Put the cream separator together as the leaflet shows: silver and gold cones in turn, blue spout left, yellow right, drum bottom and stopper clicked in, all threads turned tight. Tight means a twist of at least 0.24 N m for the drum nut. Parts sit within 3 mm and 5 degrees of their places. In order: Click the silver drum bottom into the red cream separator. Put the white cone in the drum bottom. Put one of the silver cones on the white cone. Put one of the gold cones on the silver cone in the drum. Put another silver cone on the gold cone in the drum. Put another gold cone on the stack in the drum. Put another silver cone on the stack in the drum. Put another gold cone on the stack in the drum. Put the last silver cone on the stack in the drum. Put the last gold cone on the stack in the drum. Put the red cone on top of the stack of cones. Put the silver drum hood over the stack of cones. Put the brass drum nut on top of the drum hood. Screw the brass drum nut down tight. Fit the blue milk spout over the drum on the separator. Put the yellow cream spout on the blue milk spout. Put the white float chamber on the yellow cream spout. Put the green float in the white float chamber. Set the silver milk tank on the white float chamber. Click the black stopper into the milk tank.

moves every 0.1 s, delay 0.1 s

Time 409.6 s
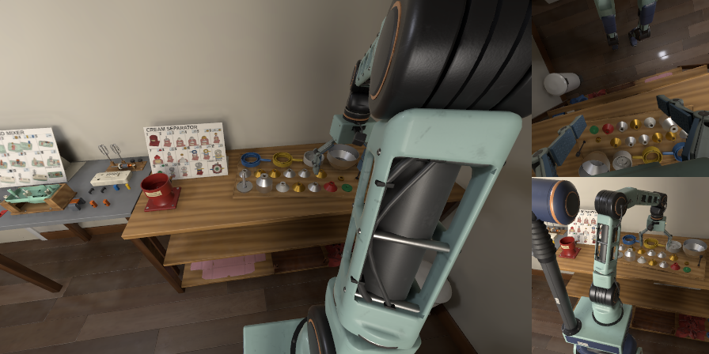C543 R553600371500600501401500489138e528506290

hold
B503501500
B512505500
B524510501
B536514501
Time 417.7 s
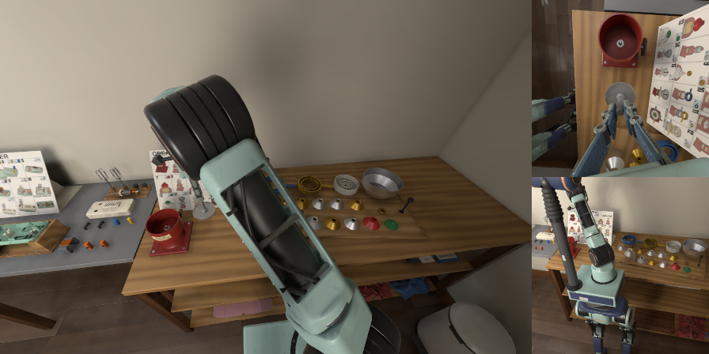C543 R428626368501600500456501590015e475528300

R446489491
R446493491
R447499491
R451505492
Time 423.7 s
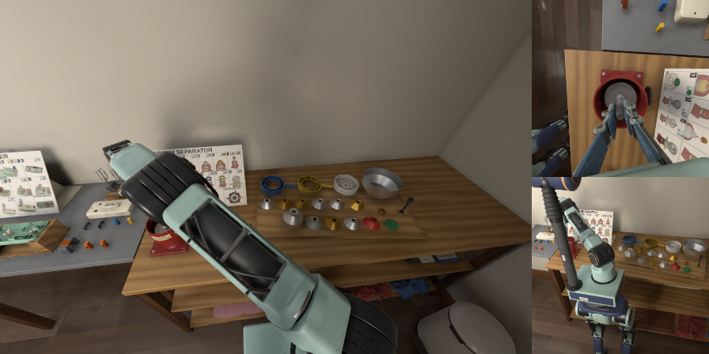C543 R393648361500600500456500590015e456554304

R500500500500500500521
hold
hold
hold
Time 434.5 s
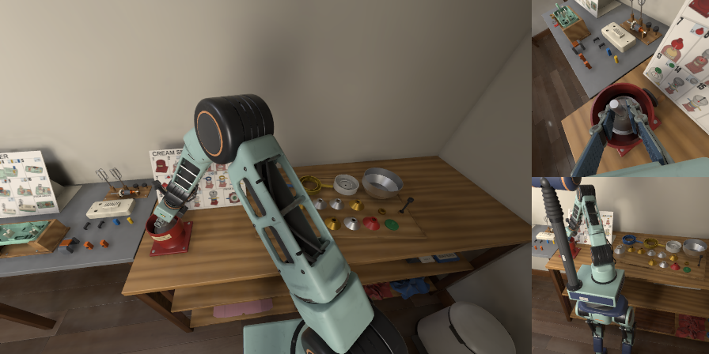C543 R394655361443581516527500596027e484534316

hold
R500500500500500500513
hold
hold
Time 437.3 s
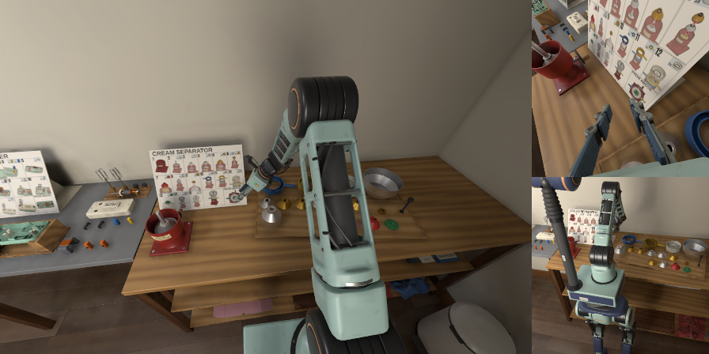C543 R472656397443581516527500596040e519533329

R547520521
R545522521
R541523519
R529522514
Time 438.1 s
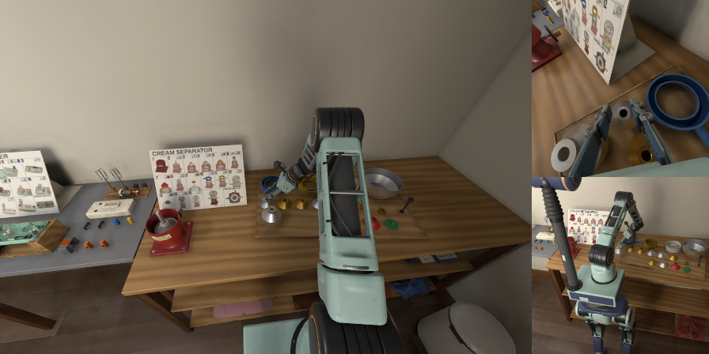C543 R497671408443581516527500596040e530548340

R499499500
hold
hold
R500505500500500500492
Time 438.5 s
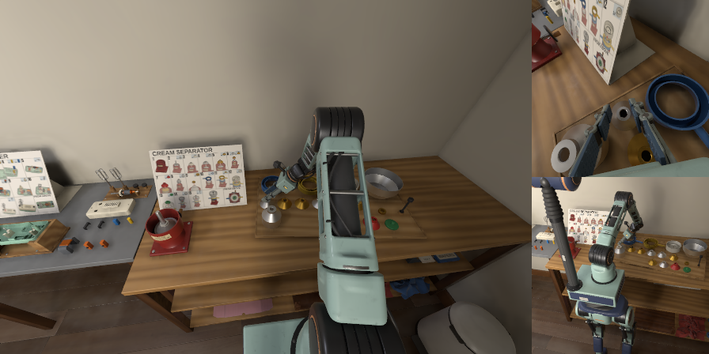C543 R496671408444581516527500596040e530548340

R501509501
R501510501
R500507500
R500504500
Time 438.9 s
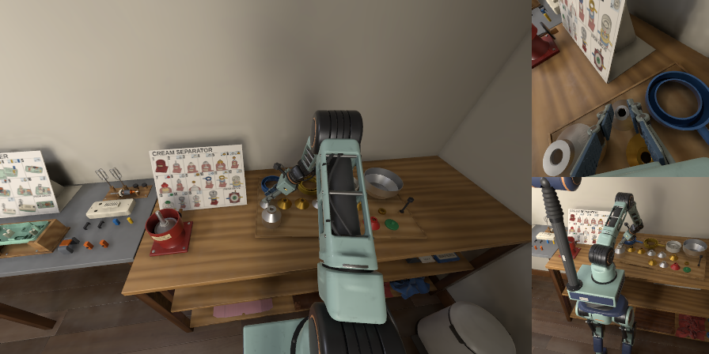C543 R496674409443581516527500596032e531550341

R500501500
hold
R500500500500500500491
hold
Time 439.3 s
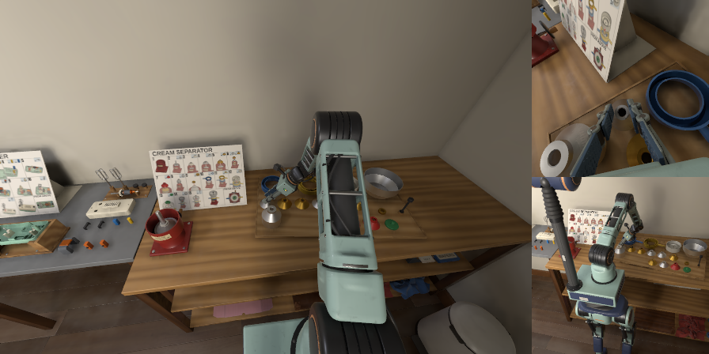C543 R497674409443581516527500596031e531551341

R500500500
hold
hold
R500500500500500500494
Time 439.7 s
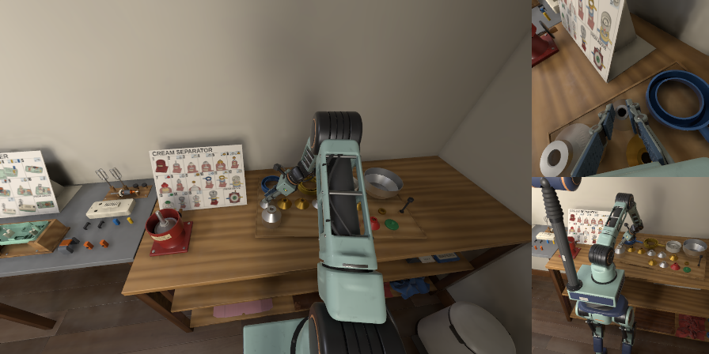C543 R497675409443581516527500596027e531551341

hold
hold
R499488499
R496474498
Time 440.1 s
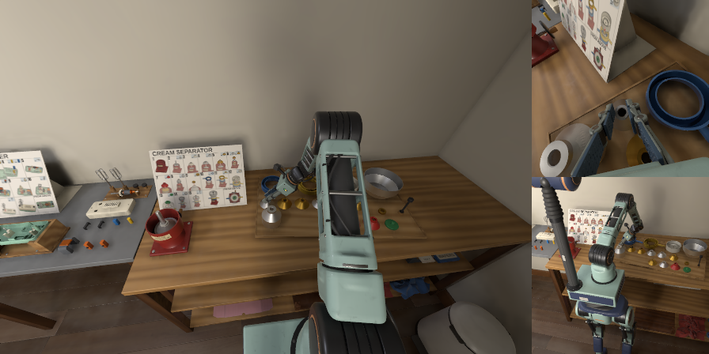C543 R496673408443581516527500596026e531549340

R489461495
R481455491
R472455487
R465459483
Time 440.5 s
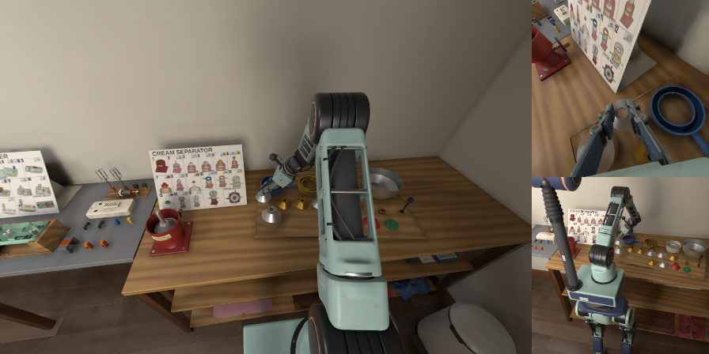C543 R489655405444581517527499596026e525535332

R460466482
R458471481
R455474479
R453477478
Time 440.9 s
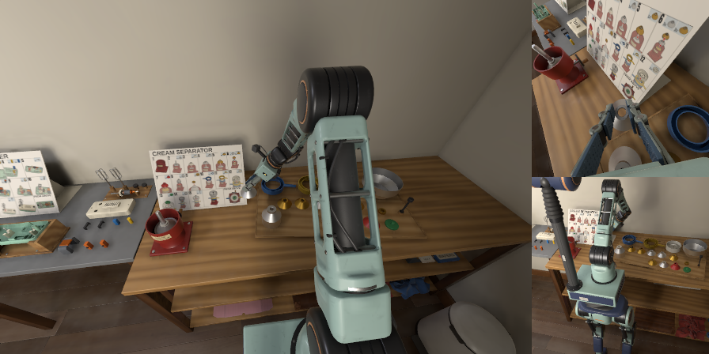C543 R470641396444581516527500596026e517525321

R452481478
R451483478
R451484477
R451485477
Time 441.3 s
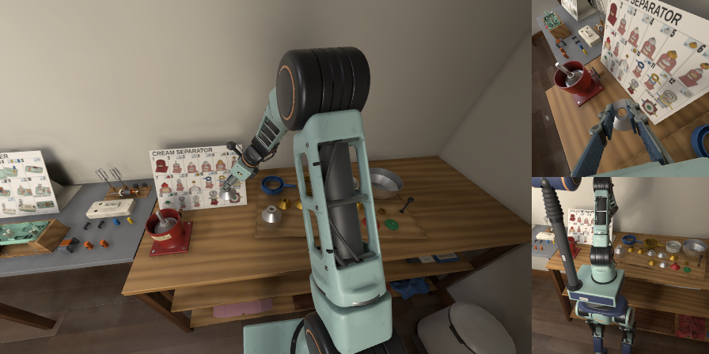C543 R449633386443581516527500596026e510519312

R451485477
R451485477
R451486477
R450487478
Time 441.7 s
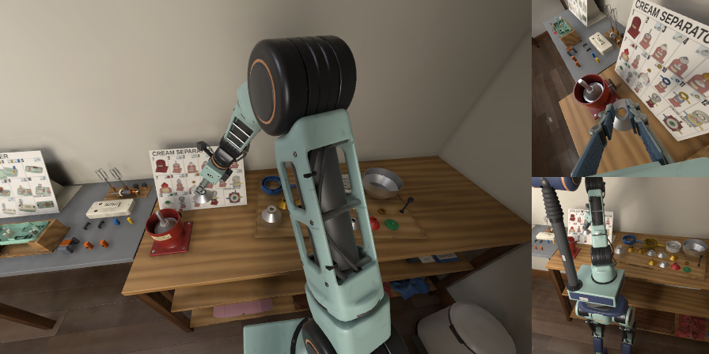C543 R428627376443581516527500596026e502516305

R450489478
R450492477
R451497477
R453502478
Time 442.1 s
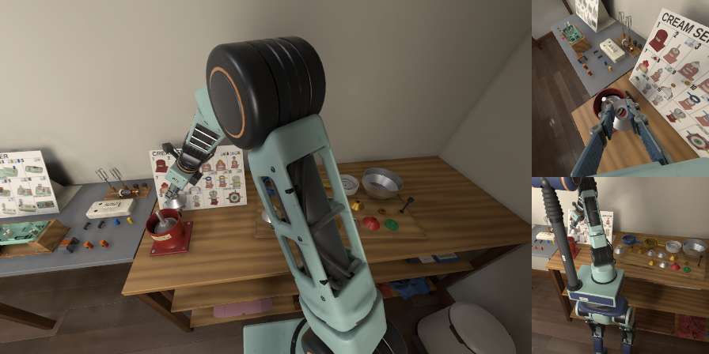C543 R406624366443581516527500596026e492517299

R465509484
R481514491
R492510497
hold
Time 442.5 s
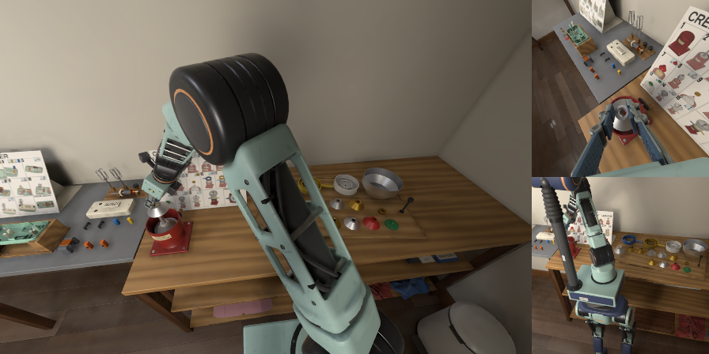C543 R396628361443581516527500596026e486520299

hold
hold
R497510499
R494519498
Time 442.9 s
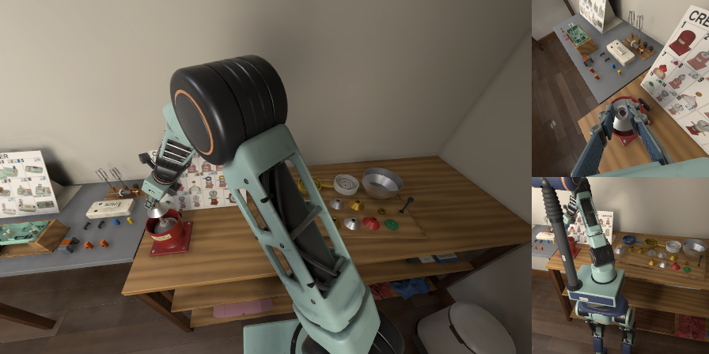C543 R395629361443581516527500596026e485521300

R495522499
R499518500
R501518499
R500521500
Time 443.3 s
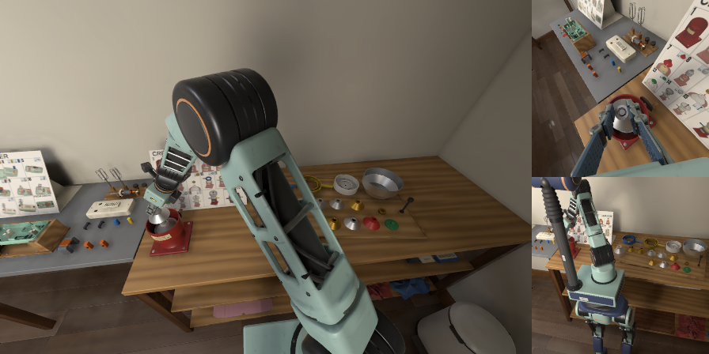C543 R394638361443581516527500596026e484525305

R500527500
R500531500
R500527500
R500518500
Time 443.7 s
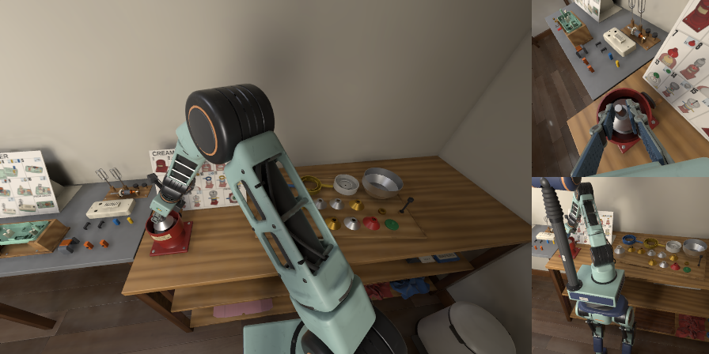C543 R394650361443581516527500596026e484531313

R501509499
hold
hold
R500500500
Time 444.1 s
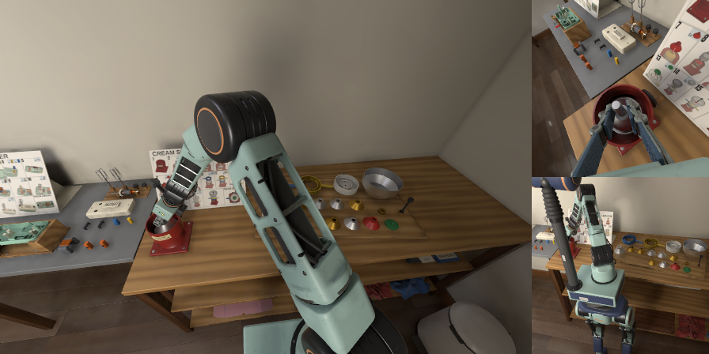C543 R394653361443581516527500596026e484533315

R500500500500500500513
hold
hold
hold
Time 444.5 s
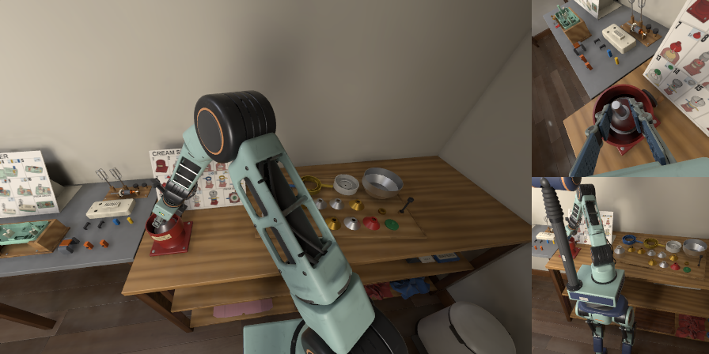C543 R394653361443581516527500596040e484533315

hold
hold
R500488500
R500474500
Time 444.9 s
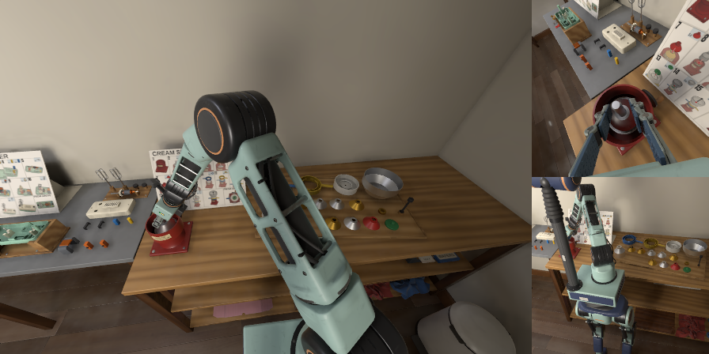C543 R394651361443581516527500596040e484531313

R503460501
R509454503
R524464509
R539481515
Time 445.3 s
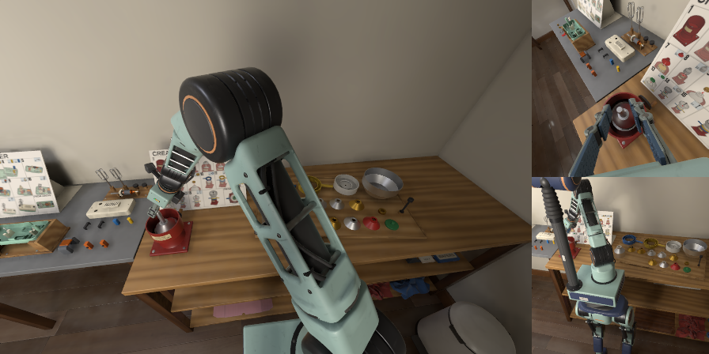C543 R399634362443580516527500596040e487522304

R548500520
R549512519
R548517518
R549518519
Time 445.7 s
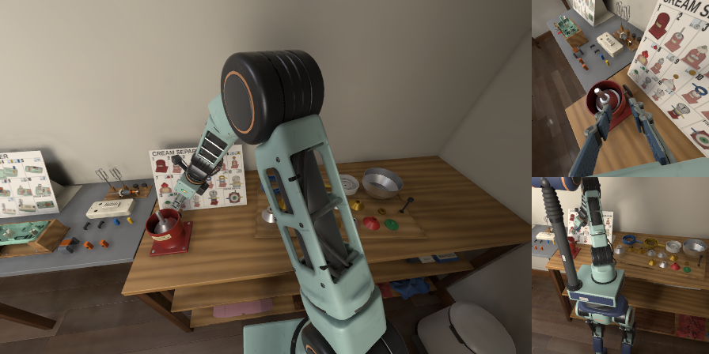C543 R420636371443581516527500596040e499520309

R551518519
R550517518e520505515
R549517518e519506515
R549518519
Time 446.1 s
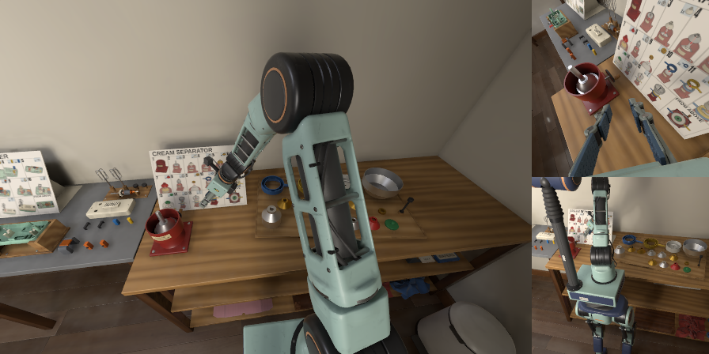C543 R441644379443581516527500596040e509522316

R550517519
R549517518
R548517518
R548517519
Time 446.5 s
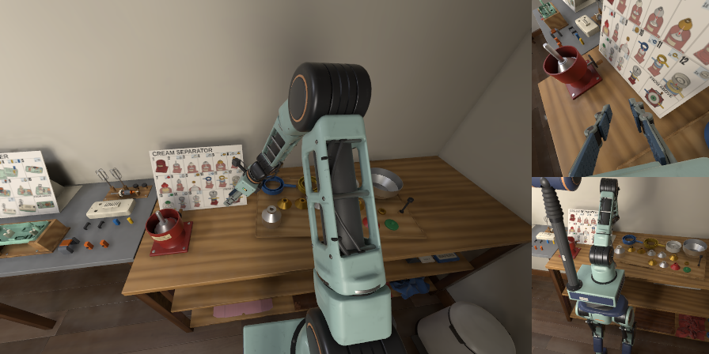C543 R463652387443581516527500596040e519527323

R549517519
R550517519
R549517519
R550517519
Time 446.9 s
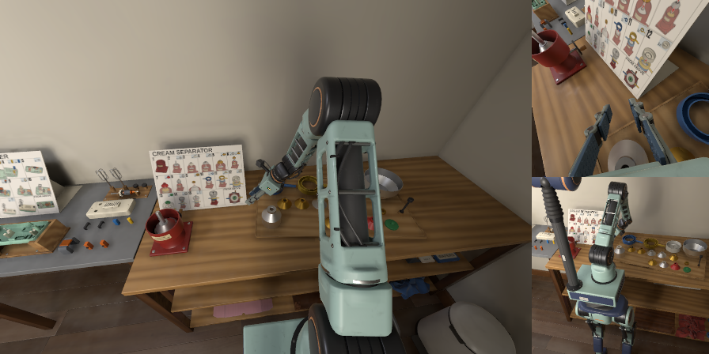C543 R485659396443581516527500596040e528534330

R549517519
R549517519
R548517518
R547517518
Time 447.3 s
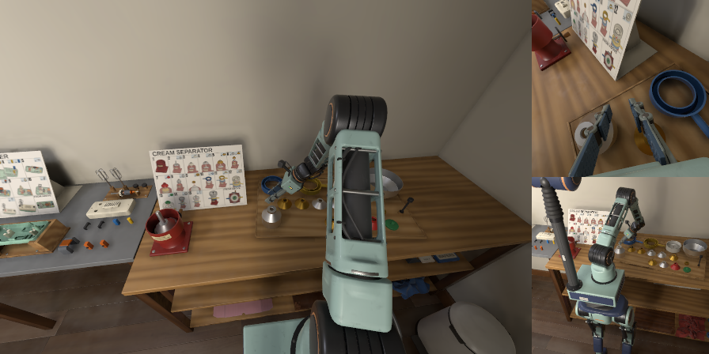C543 R506667404443581516527500596040e538543336

R537513514
R526509510
R512504505
R504502501
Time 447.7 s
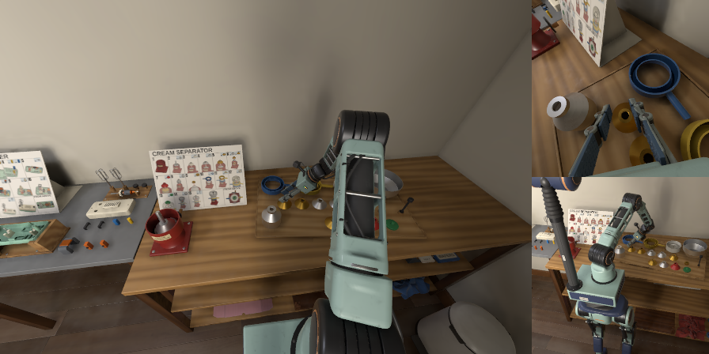C543 R518671408443581516527500596040e543550339

R500500500
hold
hold
hold
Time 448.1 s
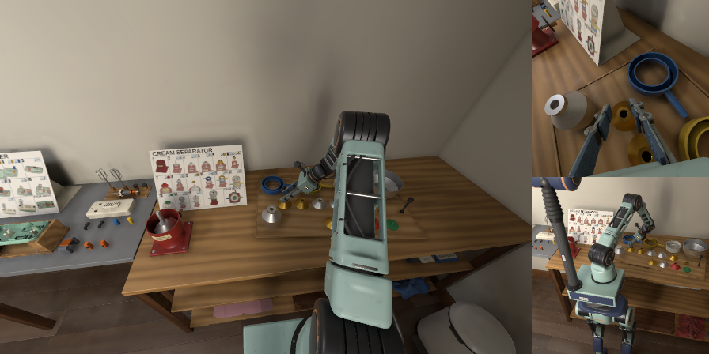C543 R518671408443581516527500596040e543550339

R501505500500500500492
R502509500
R502510501
R500507501
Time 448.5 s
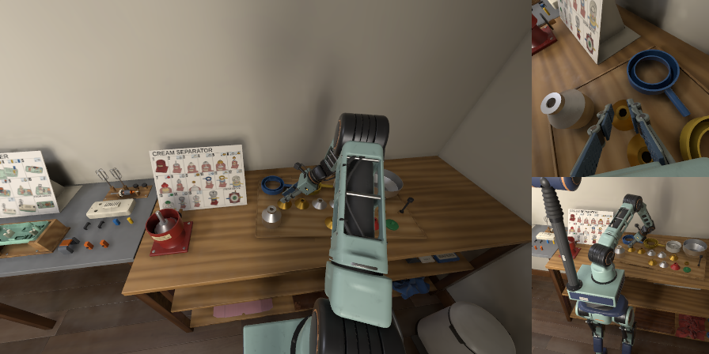C543 R519674409443581516527500596032e544552340

R500504500
hold
hold
R500500499500500500491
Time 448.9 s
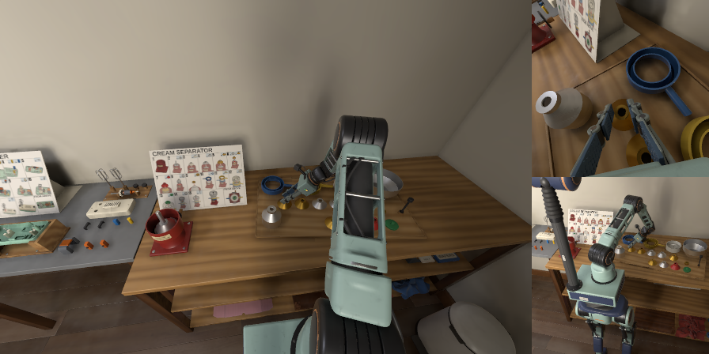C543 R519675409443581516527500596032e544553340

hold
R500500500
hold
hold
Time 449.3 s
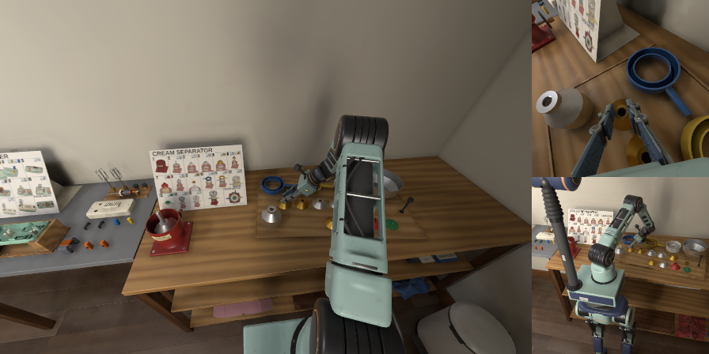C543 R519675409443581516527500596027e544553340

R500500500500500500494
hold
hold
R498489499
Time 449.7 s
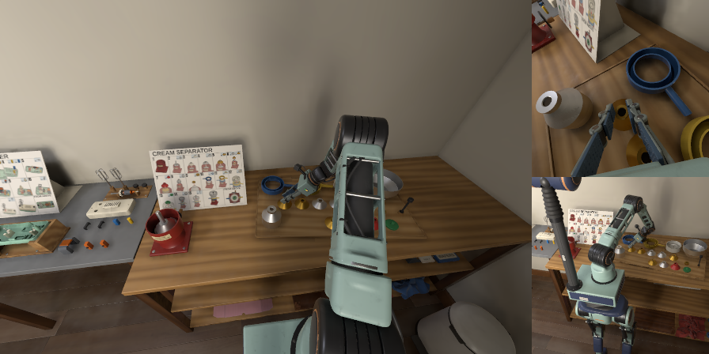C543 R519675409443581516527500596026e544553340

R494477498
R484466494
R474462490
R465464487
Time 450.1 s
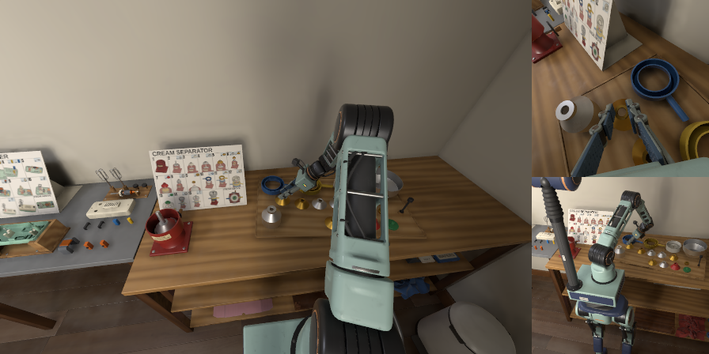C543 R512662406444581517527499596026e540542335

R460469485
R457473484
R456476483
R455479482
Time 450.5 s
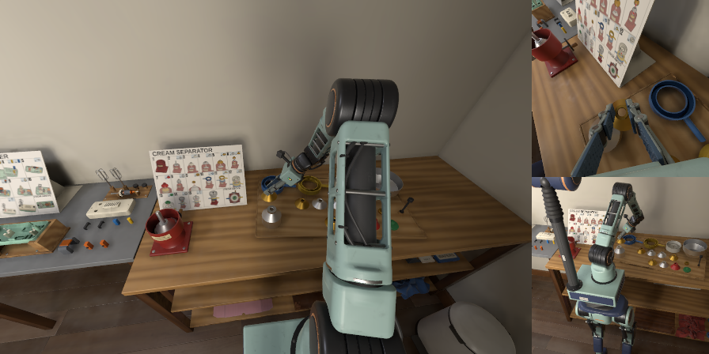C543 R494649399444581517527499596026e531530326

R454481482
R453483482
R453484482
R453484482
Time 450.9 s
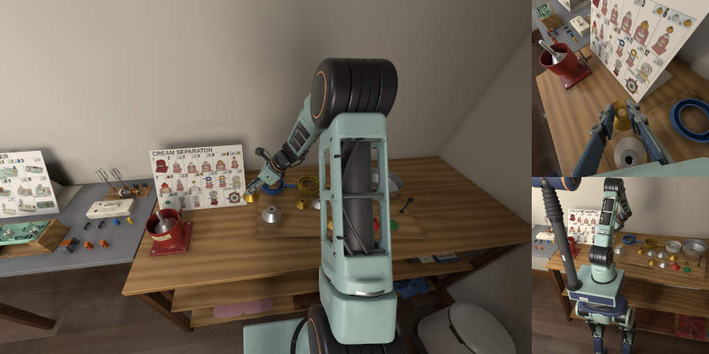C543 R474642391443581516527500596026e522522319

R453485482
R452485482
R452485482
R453485482
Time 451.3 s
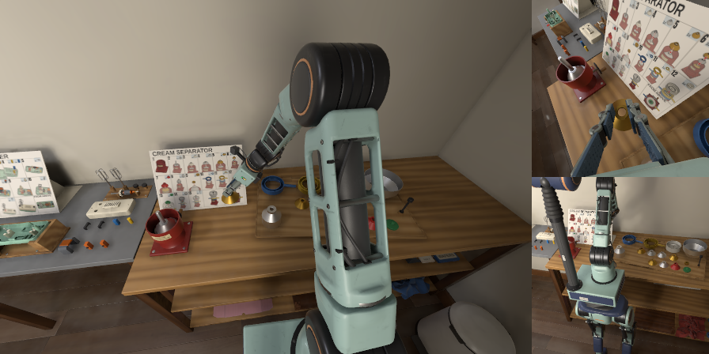C543 R453635383443581516527500596026e514518312

R452485482
R452485482
R453485483
R453486482
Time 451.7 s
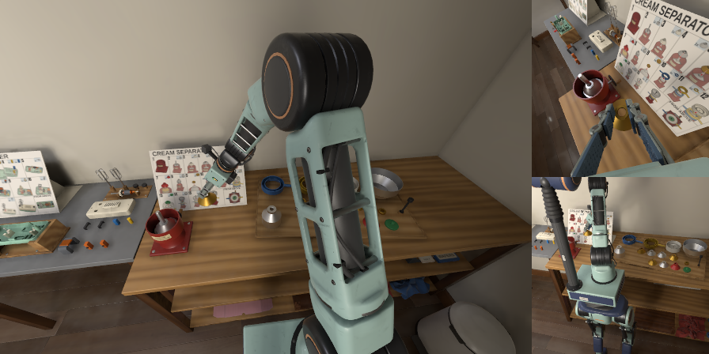C543 R432629375443581516527500596026e506516305

R451488482
R451489482
R451491482
R452496482
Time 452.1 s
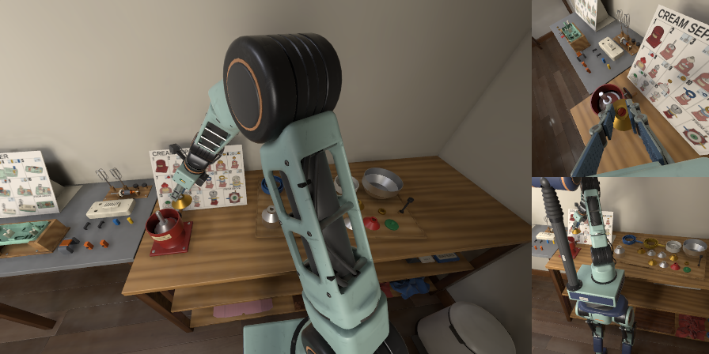C543 R411624367443581516527500596026e496516301

R454502482
R467509487
R482514493
R493509498
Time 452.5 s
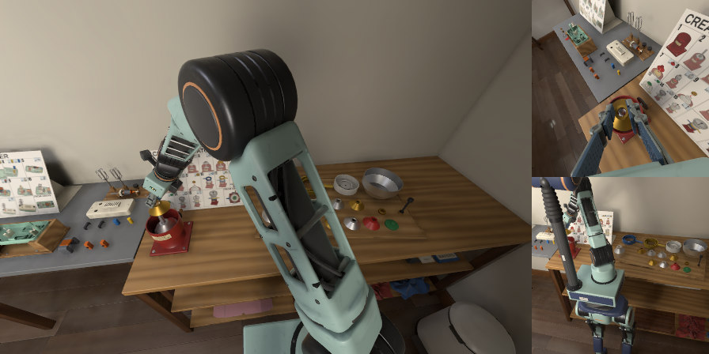C543 R396627361443581516527500596026e488520300

hold
R501500500
hold
R500502500
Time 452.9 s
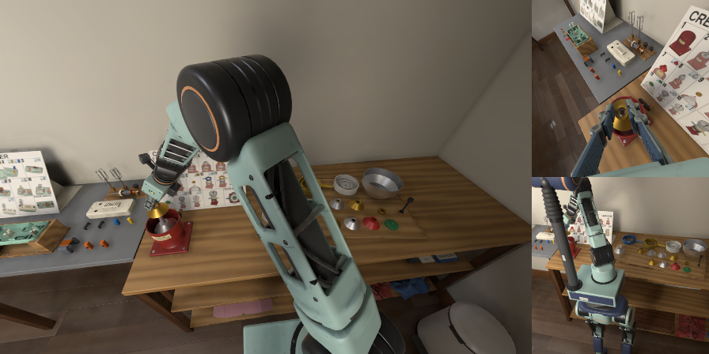C543 R396628361443580516527500596026e487520301

R497509500
R495517500
R496520499
R498519499500500500500
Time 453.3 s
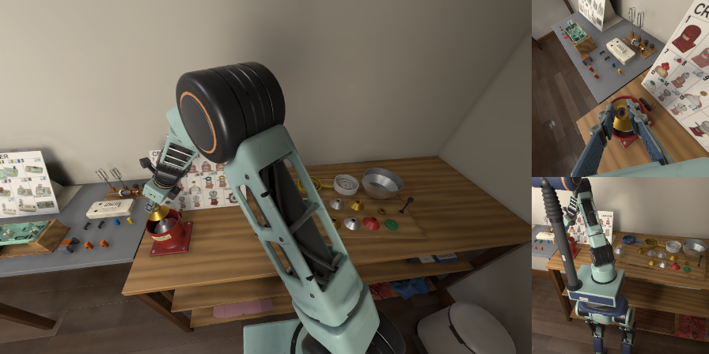C543 R394634361443581516527500596026e486523303

R500518500
R500519500
R500525500
R500529500
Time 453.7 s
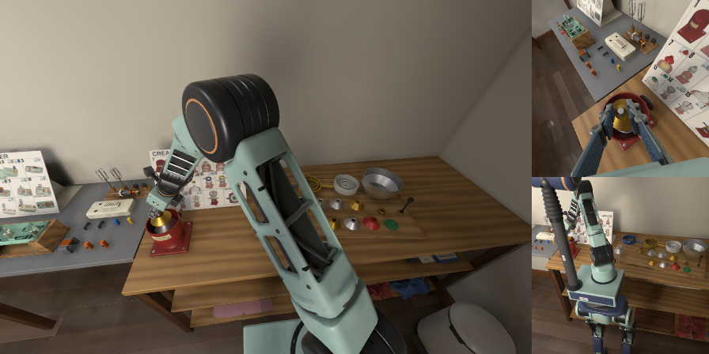C543 R394643361443581516527500596026e484527309

R500526500
R501518500
R501509499
hold
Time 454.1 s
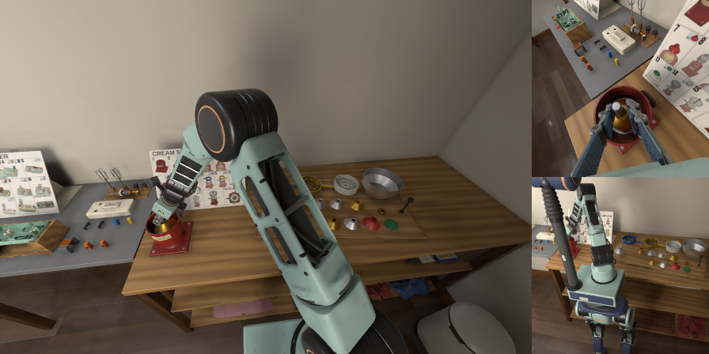C543 R394652361443581516527500596026e485532315

hold
hold
R500500500500500500513
hold
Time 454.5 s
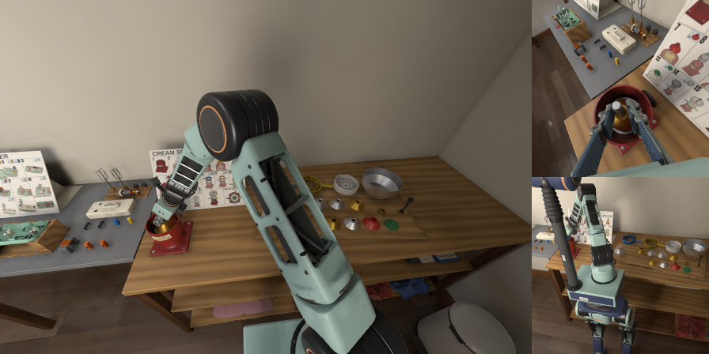C543 R394652361443581516527500596027e485532315

hold
hold
hold
hold
